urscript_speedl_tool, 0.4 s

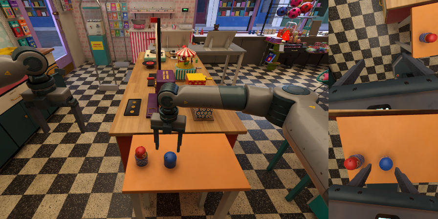R 16 517 447, 0 100 1, 99 0 -15, 80. L -375 398 431, 0 100 0, 100 0 0, 128. Base. Camera 628, 0 58 82, 100 0 0

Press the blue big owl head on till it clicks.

speedl(in_tool([0.002, 0.007, 0.024, 0.00, 0.00, 0.00]), a=5) # right
rq_move(96) # right
speedl(in_tool([0.000, -0.001, 0.000, 0.00, 0.00, 0.00]), a=5) # left
rq_move(0) # left
set_base([0.000, 0.000, 0.000])
